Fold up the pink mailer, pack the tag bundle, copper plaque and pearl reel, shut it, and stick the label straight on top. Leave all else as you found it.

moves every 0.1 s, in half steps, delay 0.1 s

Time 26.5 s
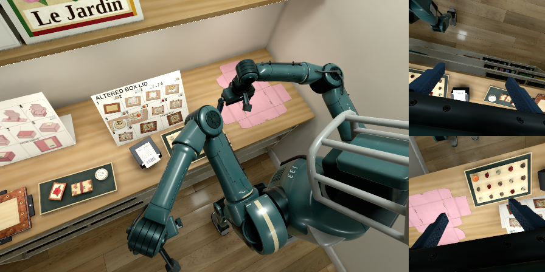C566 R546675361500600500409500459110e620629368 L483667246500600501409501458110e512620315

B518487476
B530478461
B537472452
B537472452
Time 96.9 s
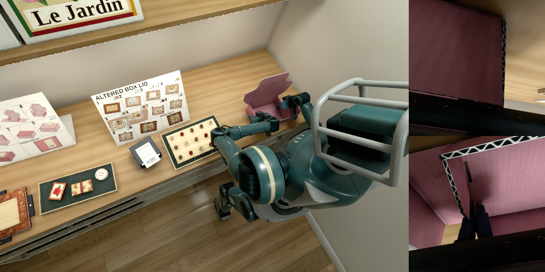C566 R641758418487593534408501462011e678724334 L595757400477573564406501465010e538704341

R502420499500500500500
R504438500499500503521
R508460498496500506500
R512472497495500509518
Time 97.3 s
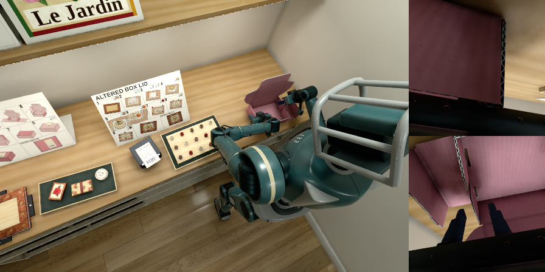C566 R641743418486593535407501462046e678723338 L595756400476572565406501465009e538704341

R515482495494500511500
R518486496495500513518
R520490495495502513500
R521492493496502515518
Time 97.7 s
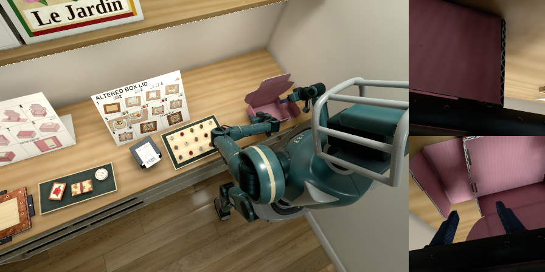C566 R644738417480593532408493462068e679723338 L595756400476572565406501465009e538704341

R521492493494502516500
R519490493493500514500
R513494499497500508500
hold
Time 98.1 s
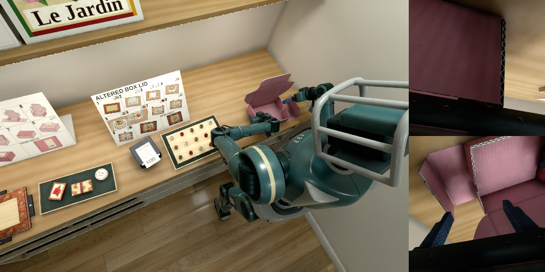C566 R648735415470591529409481464090e681723337 L595756400476572565406501465009e538704341

hold
hold
R498502501498500501500
R501502502498500501512
R518504505498502501500
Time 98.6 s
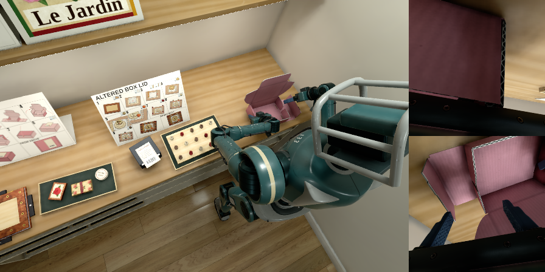C566 R649735415468591528409479464090e681723337 L595756400476572565406501465009e538704341

R534508511495502498520
R535524510487500495500
R526542508481498491500
R508558503473494490500
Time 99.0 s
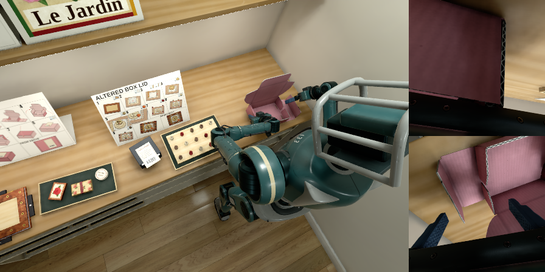C566 R655738416470593523408479466110e683722338 L595756400476572565406501465009e538704341

R496566500468494488500
R488570499468494488500
R488568497473494490500
R488558497481494493500
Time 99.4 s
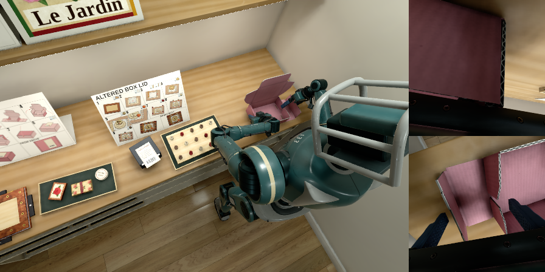C566 R654751416478597501408479467110e682719345 L595756400476572565406501465009e538704341

R486544498487496495500
R480524494
R474508492
R480492494
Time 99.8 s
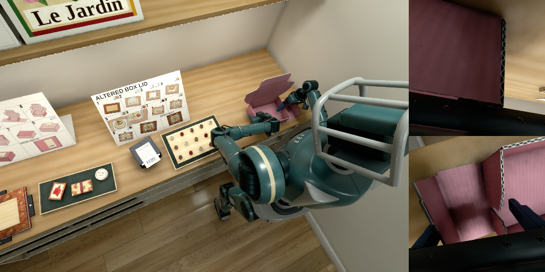C566 R650759415480598493408479466110e679719348 L595756400476572565406501465009e538704341

R484480494501500502500
R481470493506502504500
R476466491510502508500
R471464489514502511500
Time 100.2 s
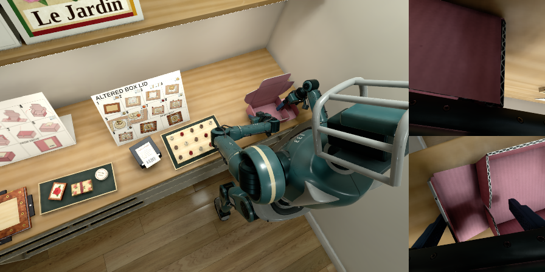C566 R649753414481598497408482466110e679719347 L595756400476572565406501465009e538704341

R468468488514504511500
R492494497503502507500
R519524509490498502500
R532544512480496500500
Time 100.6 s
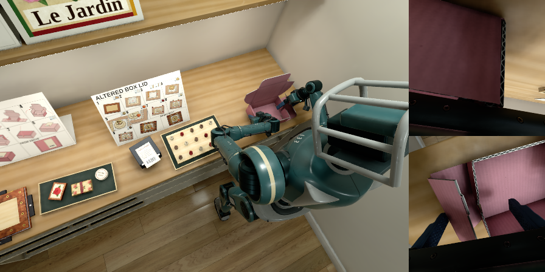C566 R647749413479598504408481466110e679721344 L595756400476572565406501465009e538704341

R527546512481496498500
R514540507488498497500
R499528503
R485512496498500501500
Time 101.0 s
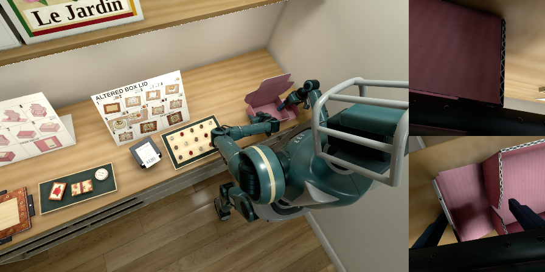C566 R652758415480598493408479466110e680719348 L595756400476572565406501465009e538704341

R477498493498500505500
R477478493496500515500
R482464495494500525500
R481466493496502530500e512500497
